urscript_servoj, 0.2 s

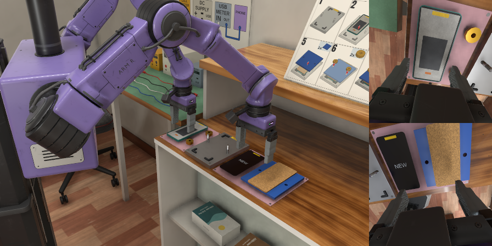R joints 133 -12 11 81 16 -59 7, 564 -102 106, 1 0 -100, 42 -91 1, 94. L joints 143 -1 4 118 3 -30 41, 432 218 50, -1 0 -100, 44 -90 -1, 79. Torso joints 700. Base. Camera 154 -894 654, 22 86 -46, 97 -26 -2
servoj([2.3134, -0.2171, 0.1880, 1.4115, 0.2743, -1.0244, 0.1252]) # right
rq_move(0) # right
servoj([2.4987, -0.0180, 0.0767, 2.0636, 0.0539, -0.5159, 0.7234]) # left
rq_move(41) # left
set_torso([0.700])
set_base([0.000, 0.000, 0.0000])

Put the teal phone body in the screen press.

servoj([2.3162, -0.2169, 0.1885, 1.4153, 0.2741, -1.0227, 0.1245]) # right
servoj([2.4453, -0.0246, 0.0728, 2.0512, 0.0412, -0.4643, 0.7096]) # left
set_base([0.000, 0.000, 0.0001])
